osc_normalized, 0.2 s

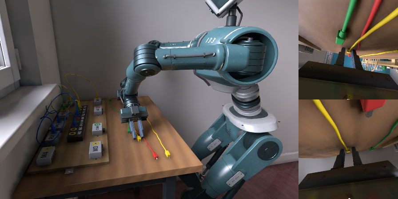R 507 -295 775, 19 -74 -64, 97 26 -1, 23. L 399 148 775, -23 74 -63, -95 -30 0, 20. Base. Camera 342 862 1155, 2 -95 -30, -100 -2 0

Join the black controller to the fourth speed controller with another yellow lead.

[-0.005, 0.000, -0.002, 0.000, 0.000, 0.000, 1.00, 0.002, 0.002, 0.000, 0.000, 0.000, 0.000, 1.00, 0.000, 0.000, 0.000]
